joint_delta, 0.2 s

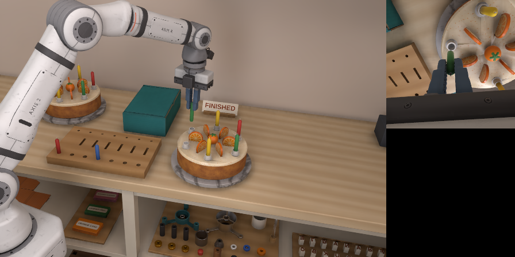R joints 26 34 76 0 71 -22, 612 -266 179, -1 1 -100, -6 -100 -1, 11. Torso joints 472. Base. Camera -398 -674 752, 80 32 -52, 39 -92 4

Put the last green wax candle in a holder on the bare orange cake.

R500506504500487500489 B500500500
